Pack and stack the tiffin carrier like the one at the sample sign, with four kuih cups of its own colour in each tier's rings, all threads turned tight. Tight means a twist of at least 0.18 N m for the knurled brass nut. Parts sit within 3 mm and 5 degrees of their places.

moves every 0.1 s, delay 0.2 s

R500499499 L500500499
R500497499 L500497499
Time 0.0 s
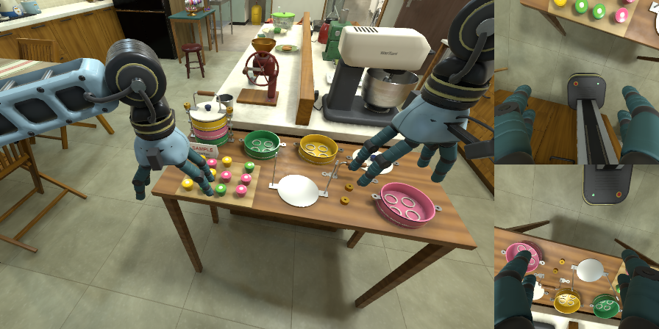C544 R566566316500600500400500494112t519434631i519566631m481566631r481434631e609509252 L465580320500600500600500506111t519566631i519434631m481434631r481566631e399538283 E496544

R499492499e499492501 L500492499e500492500
R499483499e499483501 L499483499e500484500
R499474498e499476501 L499474498e500476500
R500468498e499472500 L499468498e501473500
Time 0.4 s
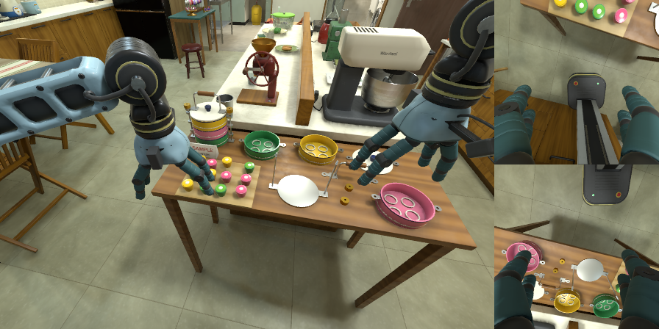C544 R566566316500600500400500494112t519434631i519566631m481566631r481434631e609508252 L465580320500600500600500506111t519566631i519434631m481434631r481566631e399538283 E496544

R500468498e499472500 L500468498e501472501
R500470499e499472501 L500470499e501473501
R500473499e499472502 L500473499e501473501
R499473499e499472502 L499473499e500473500
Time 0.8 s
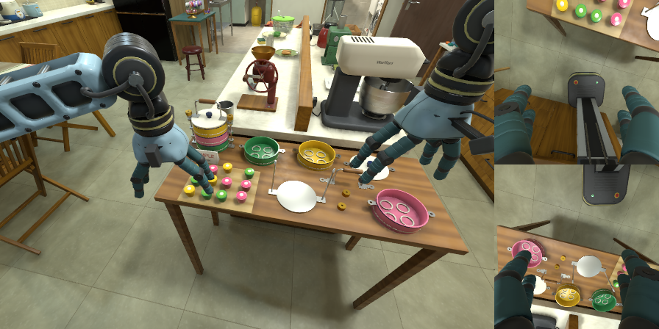C544 R566564316500600500400500494112t519434631i519566631m481566631r481434631e609508252 L465579320500600500600500506111t519566631i519434631m481434631r481566631e399537283 E496544

R499473499e499472501 L499473499e500473500
R499473498e499473501 L499473499e500474500
R500474498e500474501 L499474499e500474500
R500478498e501475502 L500478499e500476501
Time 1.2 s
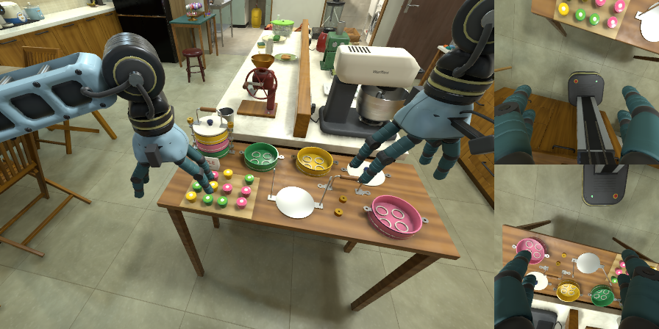C544 R566564316500600500400500494112t519434631i519566631m481566631r481434631e608509252 L465579320500600500600500506111t519566631i519434631m481434631r481566631e399538283 E496544

R500485499e501480502 L500485499e500481501
hold
hold
hold
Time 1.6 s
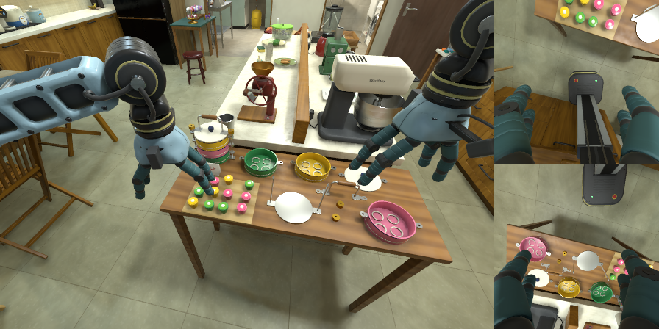C544 R566566316500600500400500494112t519434631i519566631m481566631r481434631e609509252 L465580320500600500600500506111t519566631i519434631m481434631r481566631e399538284 E496544

hold
B501500499
B506498496
B514495491
B523491485
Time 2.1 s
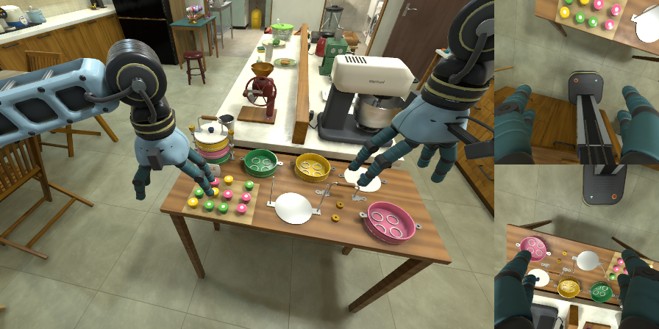C544 R566566316500600500400500494112t519434631i519566631m481566631r481434631e609509252 L465580320500600500600500506111t519566631i519434631m481434631r481566631e399538284 E496544

B532488479
B540485474
B545482471
B549481468
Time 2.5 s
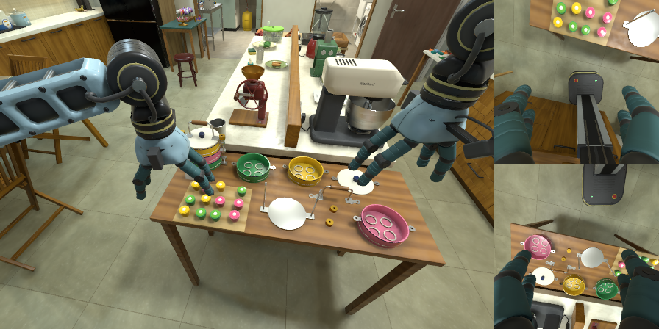C544 R566566317500600500400500494112t519434631i519566631m481566631r481434631e610509255 L465580321500600500600500506111t519566631i519434631m481434631r481566631e401538288 E496544

B551480467
B552480466
B550480467
B547482469
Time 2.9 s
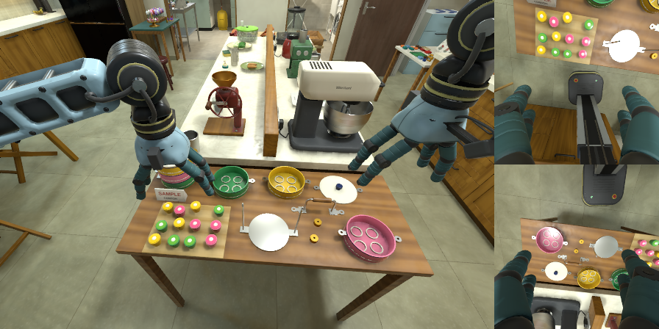C544 R566566316500600500400500494112t519434631i519566631m481566631r481434631e610509254 L465581320500600500600500506111t519566631i519434631m481434631r481566631e401538288 E496544

B542484472
B536486476
B529489481
B520493487
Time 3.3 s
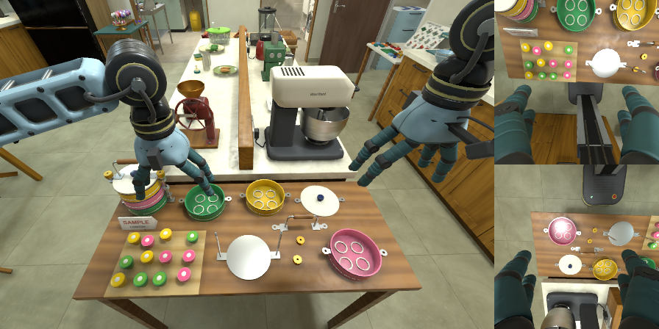C544 R566566316500600500400500494112t519434631i519566631m481566631r481434631e609509251 L465581320500600500600500506111t519566631i519434631m481434631r481566631e399538282 E496544

B510496493
L497499496
hold
hold
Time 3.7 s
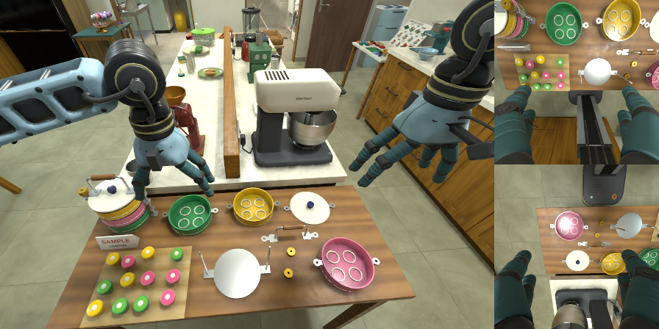C544 R566566315500600500400500494112t519434631i519566631m481566631r481434631e608509250 L465580319500600500600500506111t519566631i519434631m481434631r481566631e398538281 E496544

hold
hold
hold
hold
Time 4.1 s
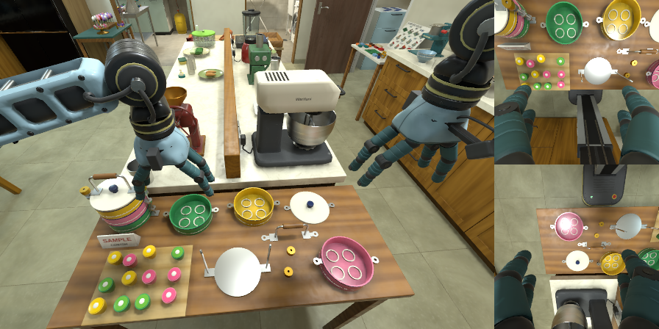C544 R566566316500600500400500494112t519434631i519566631m481566631r481434631e609509253 L465580320500600500600500506111t519566631i519434631m481434631r481566631e399538284 E496544

hold
hold
R499499498
hold
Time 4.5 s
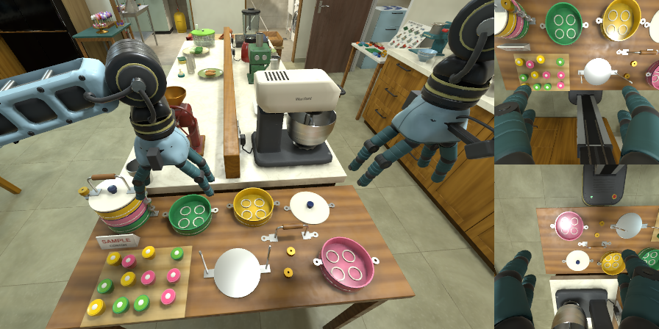C544 R566566316500600500400500494112t519434631i519566631m481566631r481434631e609509252 L465580320500600500600500506111t519566631i519434631m481434631r481566631e399538283 E496544

hold
E506506
E519522
E532536
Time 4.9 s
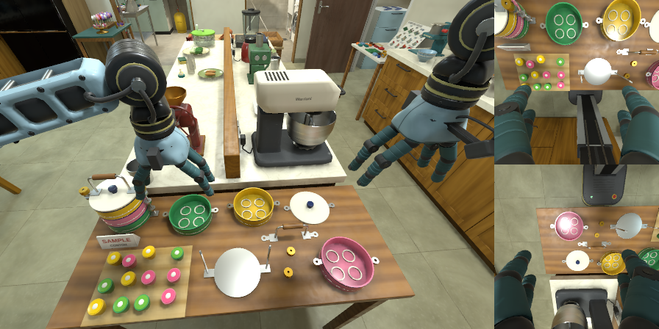C544 R566566316500600500400500494112t519434631i519566631m481566631r481434631e609509252 L465580320500600500600500506111t519566631i519434631m481434631r481566631e399538283 E496544

E531536
hold
hold
hold
